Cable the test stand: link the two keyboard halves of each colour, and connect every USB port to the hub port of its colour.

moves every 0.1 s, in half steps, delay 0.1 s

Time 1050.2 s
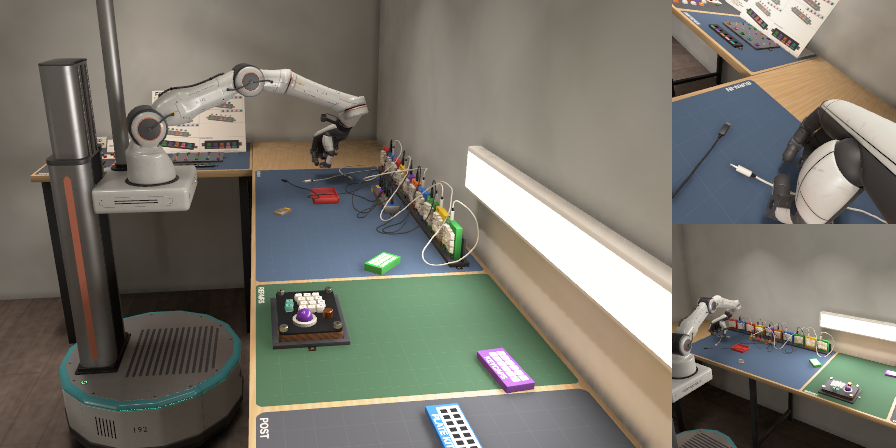C521 R484655812481598490452500588008t524545654i525588657m509562605r486557594l469555584e424563753

R465518474
R456526467500502498500
R458530471
R469534478
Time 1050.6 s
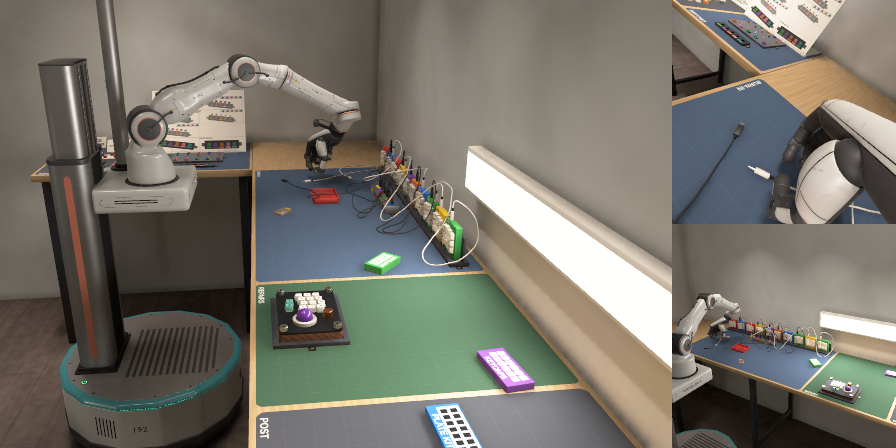C521 R477660807482598490452500588008t524545654i525588657m509562605r486557594l469555584e421556751

R484532486
R493526493
R496520497
R498512498
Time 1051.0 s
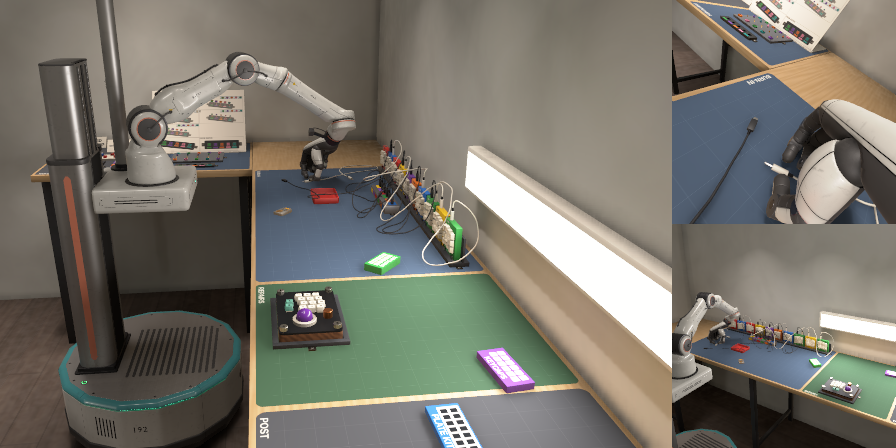C521 R473667805482598490452500588008t524545654i525588657m509562605r486557594l469555584e421554750

R498506498
R500502498
hold
hold
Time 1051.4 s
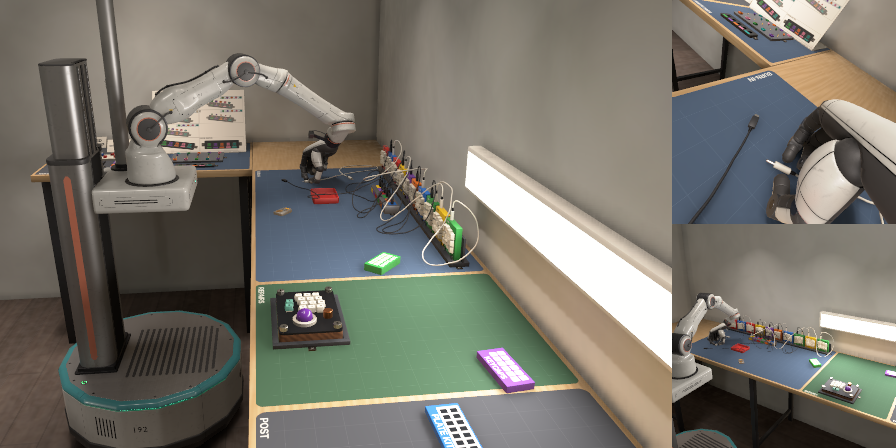C521 R473668805482598490452500588008t524545654i525588657m509562605r486557594l469555584e421555751

R498498498
hold
R498500498
R498502498
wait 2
Rt500505500i500495500
hold
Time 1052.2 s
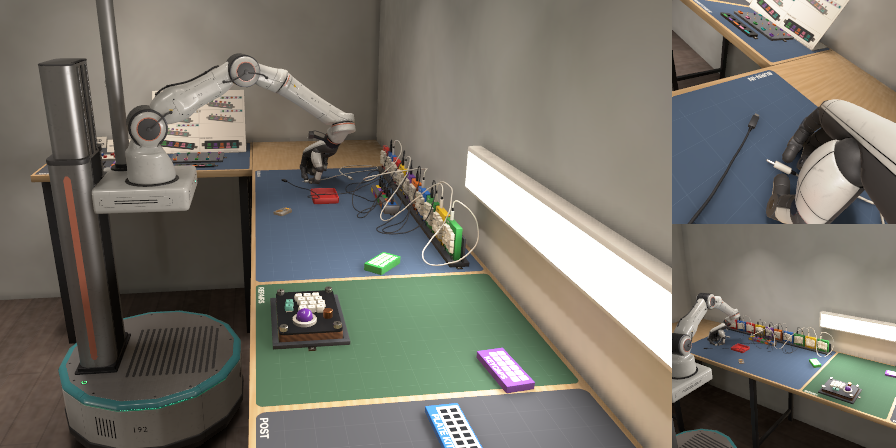C521 R473669805482598490452500588008t524545654i525588656m509562605r486557594l469555584e421555751

hold
Rt500502501i500496501
Rt500502501i500496501
Ri500495500
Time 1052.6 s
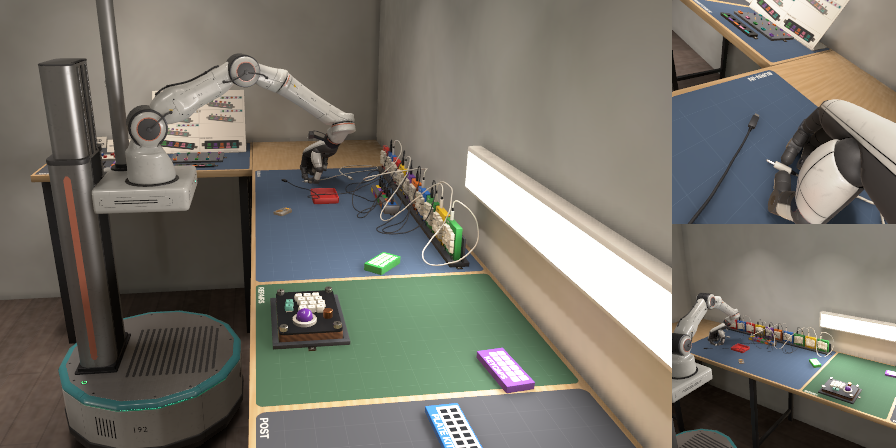C521 R473669805482598490452500588000t524550654i526582657m509562605r486557594l469555584e421555751

Rt500503500i501495500
Rt500504500i501495500
Ri501495500
Rt500500499i500499499r500500499
